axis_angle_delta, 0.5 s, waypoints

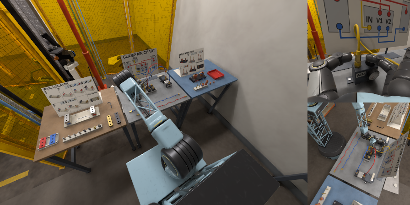R 993 -153 96, 92 -40 1, -40 -92 0, 35, tips 0 -29 158, 30 127 154, 0 29 160, -30 122 159. Camera 7 166 928, 56 -31 -77, -49 -87 0

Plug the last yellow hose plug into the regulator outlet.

position: -3.0 7.6 2.3; rotation: 0.76 0.41 -0.50 14.1; gripper: 3.5; thumb: 0.0 0.1 0.1; index: 0.0 0.0 0.0; middle: 0.0 0.0 0.1; ring: 0.0 0.2 -0.2
